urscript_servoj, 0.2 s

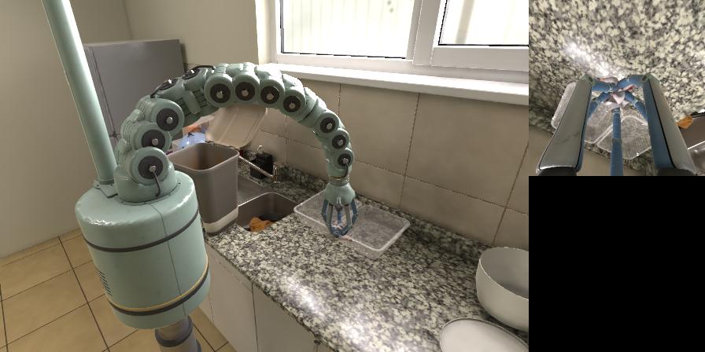R joints 3 23 20 14 -18 15 -102, 524 -263 146, 6 -4 -100, 31 95 -2, 5, tips 0 -6 191, 12 -4 191, 6 8 191, -5 7 191, -12 -4 192. Torso joints 426. Camera -193 -750 790, 57 69 -45, 75 -66 -5
servoj([0.0565, 0.4038, 0.3496, 0.2518, -0.3064, 0.2653, -1.7796])
rq_move(248)
set_thumb([0.000, -0.006, 0.191])
set_index([0.012, -0.004, 0.191])
set_middle([0.006, 0.008, 0.191])
set_ring([-0.005, 0.007, 0.191])
set_little([-0.012, -0.004, 0.192])
set_torso([0.426])

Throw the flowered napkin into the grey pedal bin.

rq_move(255)
set_thumb([0.000, 0.002, 0.187])
set_index([-0.002, 0.000, 0.187])
set_middle([-0.002, -0.002, 0.186])
set_ring([0.001, -0.002, 0.186])
set_little([0.002, 0.001, 0.186])
